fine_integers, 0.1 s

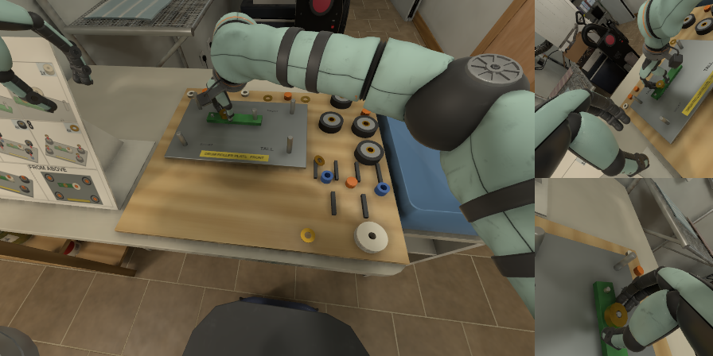R 602 175 56, 0 -1 -100, 73 69 -1, 31, tips 13 17 104, 18 61 105, 3 61 105. L 419 297 243, 0 0 -100, -98 17 0, 42, tips 12 -12 104, 17 -66 105, 3 -67 105. Base. Head 7 42. Camera 224 12 393, 51 9 -85, 12 -99 -4
60245,17539,5636,12416,28850,-149,3141,1252,1715,10404,1804,6119,10492,347,6112,10507,41864,29747,24323,20173,-24073,-38,4215,1217,-1180,10432,1735,-6628,10528,313,-6682,10539,0,0,0,1272,7303

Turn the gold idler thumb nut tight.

60358,17607,5672,5801,30899,-31,3129,1234,1742,10405,1805,6112,10494,264,6182,10550,41838,29821,24312,20176,-24068,-34,4242,1226,-1162,10432,1735,-6559,10522,315,-6686,10536,4,1,-2,1269,7305
